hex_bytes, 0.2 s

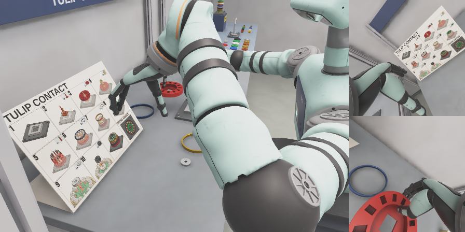R -57 459 1046, 9 99 -7, -78 12 62, 21, tips 13 23 104, 20 56 105, 6 56 105. L -68 258 455, 0 100 0, 99 0 -17, 81, tips 13 10 103, 18 -89 104, 3 -89 105. Base. Camera 563, 0 51 86, 100 -1 0

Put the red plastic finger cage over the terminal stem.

800800800800800800EC88008008008008008008008008008027FC8028008008000008008008008008008008008008007E5884800
